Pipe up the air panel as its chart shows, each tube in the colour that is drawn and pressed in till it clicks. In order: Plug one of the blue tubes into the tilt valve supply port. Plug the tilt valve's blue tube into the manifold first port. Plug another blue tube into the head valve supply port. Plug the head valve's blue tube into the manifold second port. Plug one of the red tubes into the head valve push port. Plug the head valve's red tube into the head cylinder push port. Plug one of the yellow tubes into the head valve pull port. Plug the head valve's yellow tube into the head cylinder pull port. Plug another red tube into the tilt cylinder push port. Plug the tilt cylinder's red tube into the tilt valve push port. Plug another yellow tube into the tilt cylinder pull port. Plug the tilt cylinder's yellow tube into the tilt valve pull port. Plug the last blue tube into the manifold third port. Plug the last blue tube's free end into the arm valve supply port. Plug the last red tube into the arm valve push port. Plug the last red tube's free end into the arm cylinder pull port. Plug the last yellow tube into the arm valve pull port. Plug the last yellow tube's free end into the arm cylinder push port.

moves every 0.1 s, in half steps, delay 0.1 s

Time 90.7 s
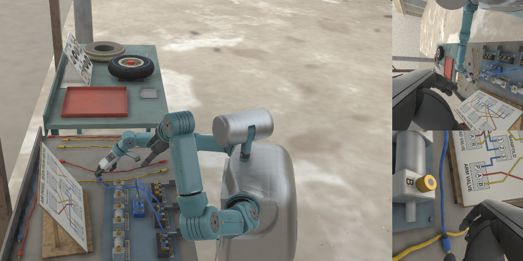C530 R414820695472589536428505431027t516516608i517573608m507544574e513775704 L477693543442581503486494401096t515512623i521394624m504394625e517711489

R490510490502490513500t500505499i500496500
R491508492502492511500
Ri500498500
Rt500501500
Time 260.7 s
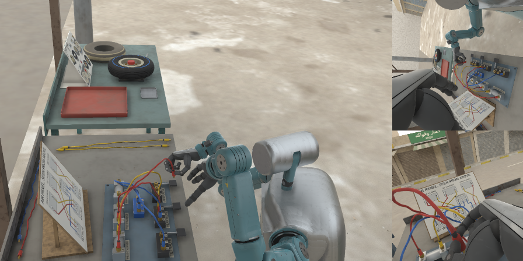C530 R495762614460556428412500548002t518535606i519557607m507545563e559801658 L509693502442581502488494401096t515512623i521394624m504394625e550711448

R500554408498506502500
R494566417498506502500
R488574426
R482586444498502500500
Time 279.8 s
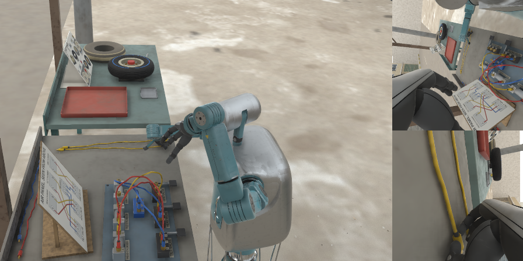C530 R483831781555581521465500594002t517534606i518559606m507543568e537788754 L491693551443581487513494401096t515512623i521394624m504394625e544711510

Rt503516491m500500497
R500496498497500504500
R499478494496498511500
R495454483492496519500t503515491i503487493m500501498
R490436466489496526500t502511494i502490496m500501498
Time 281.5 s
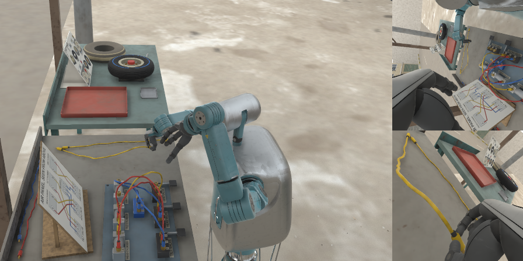C530 R465806731500600498453501588002t518535606i520558608m507545563e529770760 L491693551443581487513494401096t515512623i521394624m504394625e544711510

R459486406481484523500e455508479
R457488416479482522500t501514492i502488493e468502486
R457488426477480522500t501515491i502487492m500500501
R459488439475478522500t501517490i503486492
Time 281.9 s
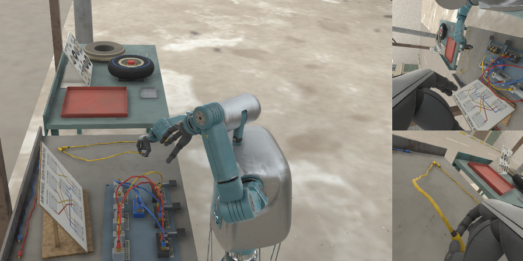C530 R456803711485598485443504582002t518535606i518558607m507545562e519774755 L491693551443581487513494401096t515512623i521394624m504394625e544711510

R462490452477476522500t502518489i503485491
R464492464478474520500
R464492475478474518500e526496513
R465490483478474518500e531490518
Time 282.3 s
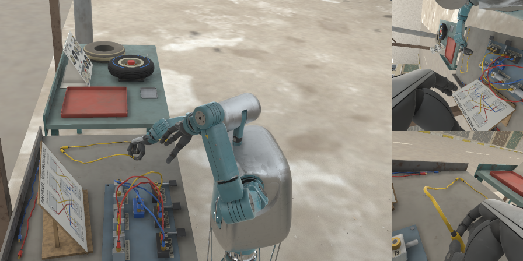C530 R447800699475591466429507570001t518535606i519558608m507545563e519775754 L491693551443581487513494401096t515512623i521394624m504394625e544711510

R467492490478472518500e535482521
R469494492479472516500
R470494488479472514500
R471496482479472514500
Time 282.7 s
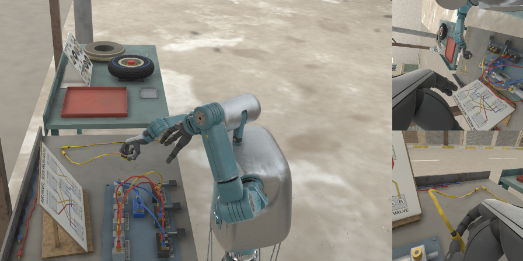C530 R440798694474581447416508553001t518535606i519558608m507545563e525773758 L491693551443581487513494401096t515512623i521394624m504394625e544711510

R474496475479472514500
R476498465479470514500
R481500453479470512500
R486500438482470511500
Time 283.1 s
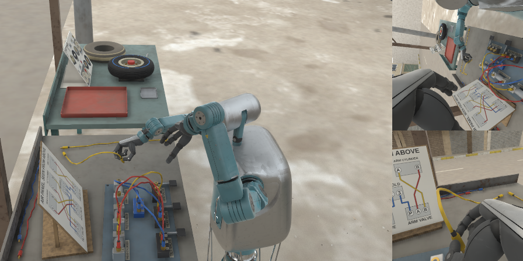C530 R435797688480569430406506533001t518535606i519558608m507545563e526775757 L491693551443581487513494401096t515512623i521394624m504394625e544711510

R491502423482468511500t502516491i502486492
R498506408484470507500t501512494i501489494m500500499
R505508399489472504500t501509495i501492496
R510510394493474503500t501508495i502493496
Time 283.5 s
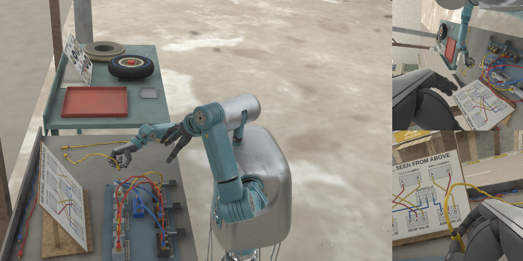C530 R433797672493558419401502510001t518535606i518558608m507545563e519784750 L491693551443581487513494401096t515512623i521394624m504394625e544711510

R514512395494478501500i501493496
R516516397494480501500t501510494i502491495m500500501
R514518405496480501500t500509496i501493497
R512522419496482501500
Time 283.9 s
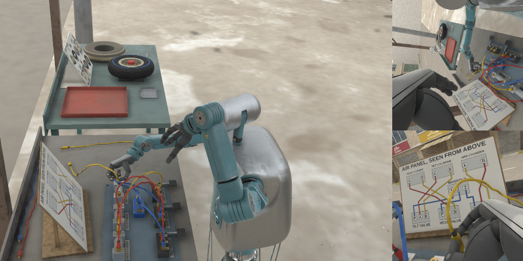C530 R437800649507554416400501492002t519534606i518558608m507545562e511793738 L491693551443581487513494401096t515512623i521394624m504394625e544711510

R509526432496484501500
R507530454496488499500i501493496
R505528474498492500500
R502518488500496500500
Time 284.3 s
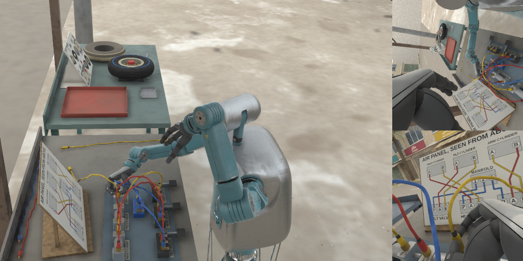C530 R439805634517552416402501480002t518535607i518558608m507545563e506798729 L491693551443581487513494401096t515512623i521394624m504394625e544711510

hold
hold
R500500502
hold
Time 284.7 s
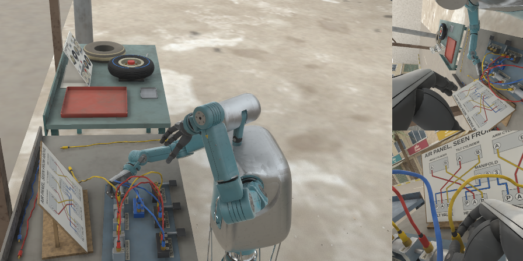C530 R440808633519552416402501479002t518535607i518558608m507545563e506799728 L491693551443581487513494401096t515512623i521394624m504394625e544711510

hold
hold
hold
hold
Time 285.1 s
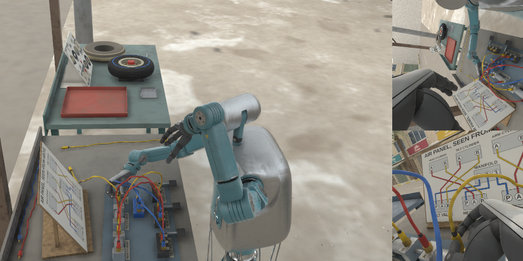C530 R440808633519552416402501479002t518535607i518558608m507545563e506799728 L491693551443581487513494401096t515512623i521394624m504394625e544711510

hold
hold
hold
hold
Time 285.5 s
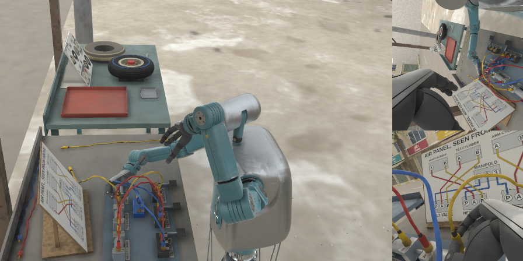C530 R440808633519552416402501479002t518535607i518558608m507545563e506799728 L491693551443581487513494401096t515512623i521394624m504394625e544711510

hold
hold
hold
hold
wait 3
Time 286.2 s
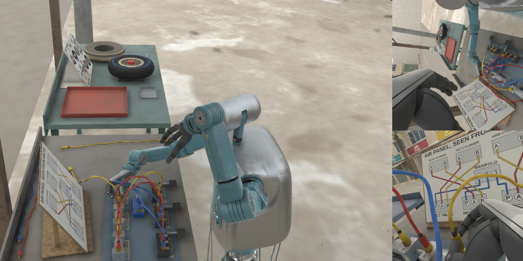C530 R440808633519552416402501479002t518535607i518558608m507545563e506799728 L491693551443581487513494401096t515512623i521394624m504394625e544711510

hold
hold
hold
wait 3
R500500500498500502500
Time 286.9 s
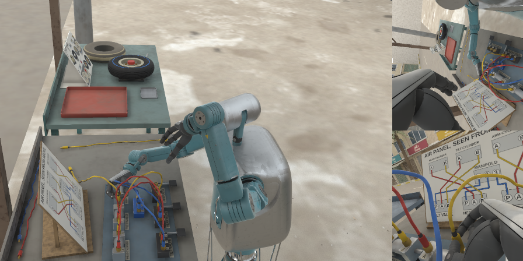C530 R440808633519552416402501479002t518535607i518558608m507545563e506799728 L491693551443581487513494401096t515512623i521394624m504394625e544711510

R500500500493500507500e507500505
R500502500487500514500
R500502502482500517500
R500502502483500515500
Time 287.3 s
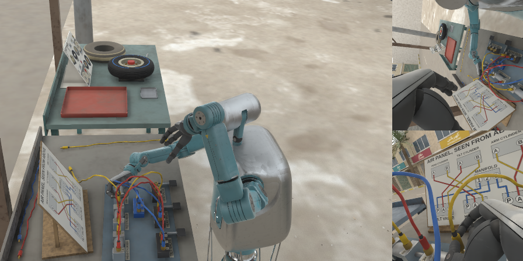C530 R440808633515547413403493479002t518535607i518558608m507545563e508799729 L491693551443581487513494401096t515512623i521394624m504394625e544711510

R500502502490500510500
R500502500495500503500
hold
hold
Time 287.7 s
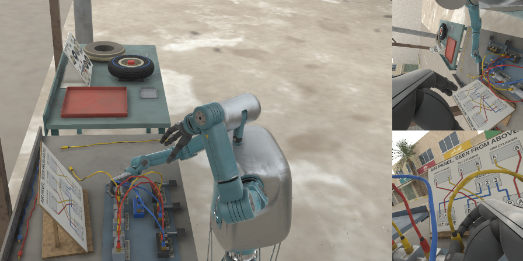C530 R439808633513542410403486480002t518535607i518558608m507545563e511802729 L491693551443581487513494401096t515512623i521394624m504394625e544711510

hold
hold
hold
R502500498
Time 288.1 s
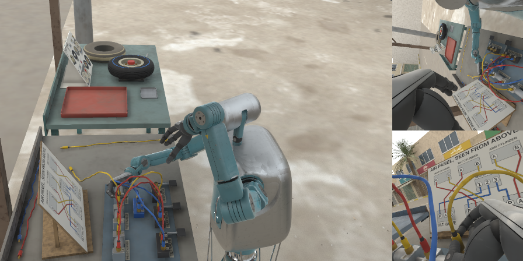C530 R439808633513542410403486480002t518535607i518558608m507545563e511802729 L491693551443581487513494401096t515512623i521394624m504394625e544711510

hold
hold
hold
hold
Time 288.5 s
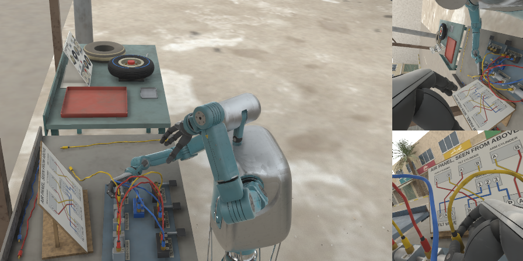C530 R440808633513542410403486479002t518535607i518558608m507545563e511802729 L491693551443581487513494401096t515512623i521394624m504394625e544711510

hold
R500500502
R500500502502500500500
R500504502
R500506500
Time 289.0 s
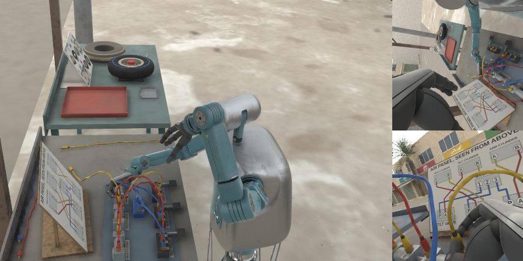C530 R440808633513542410403486479002t518535607i518558608m507545563e511802729 L491693551443581487513494401096t515512623i521394624m504394625e544711510

R500508500
R500506500
hold
R500504500
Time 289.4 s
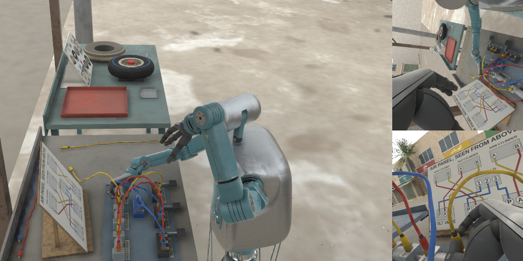C530 R440809633513542410403486479002t518535607i518558608m507545563e511802729 L491693551443581487513494401096t515512623i521394624m504394625e544711510

hold
Rt500511494i502491495
Rt500513492i503488494
R500508500499500504500t500515491i503487493
R500510500498500508500t500518489i501485491
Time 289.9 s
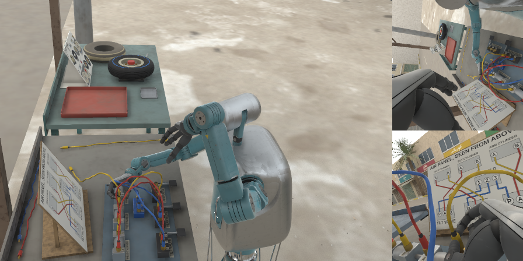C530 R440810633513542410403486479002t519534607i523557608m507545563e511802729 L491693551443581487513494401096t515512623i521394624m504394625e544711510

R500512500498500508500t500519488
R498516500498500508500
R500520500498500508500i501485491
R502522500498500508500
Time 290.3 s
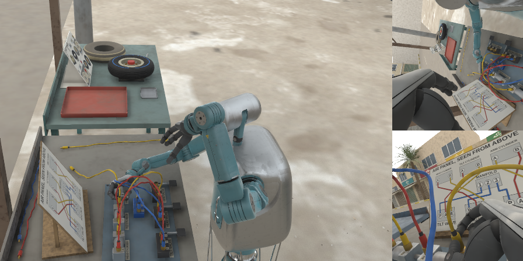C530 R440810633510541410404479480002t519535606i519558607m507545563e512803728 L491693551443581487513494401096t515512623i521394624m504394625e544711510

R502526500501500506500
R502530500
Rt500517490i504483490
hold
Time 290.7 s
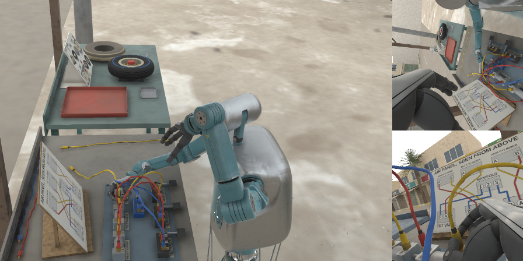C530 R440812633508541409405475480001t522536605i518559608m507545563e514805727 L491693551443581487513494401096t515512623i521394624m504394625e544711510

hold
hold
hold
hold
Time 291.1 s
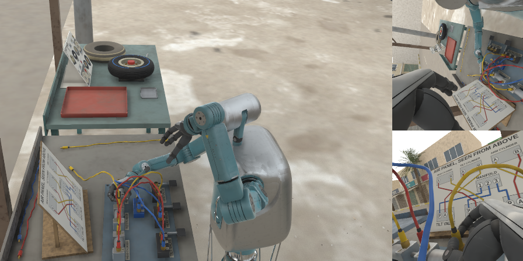C530 R440813633508541409405475480001t522536605i518559608m507545563e514805727 L491693551443581487513494401096t515512623i521394624m504394625e544711510

hold
hold
hold
hold
